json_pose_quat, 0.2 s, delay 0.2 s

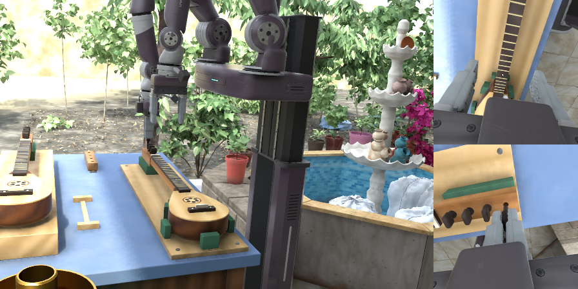R 289 -165 125, 0 0 -100, -4 -100 0, 8. L 306 105 231, 0 0 -100, -100 3 0, 70. Base. Camera 663 1275 445, -39 -89 -22, -92 39 8
{"right": {"position": [0.289, -0.165, 0.125], "rotation": [0.000, 1.000, -0.019, 0.000], "gripper": 0.008}, "left": {"position": [0.306, 0.105, 0.231], "rotation": [0.000, -0.697, 0.717, 0.000], "gripper": 0.070}, "base": [0.000, 0.000, 0.000]}

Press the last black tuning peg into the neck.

{"right": {"position": [0.289, -0.165, 0.115], "gripper": 0.000}}
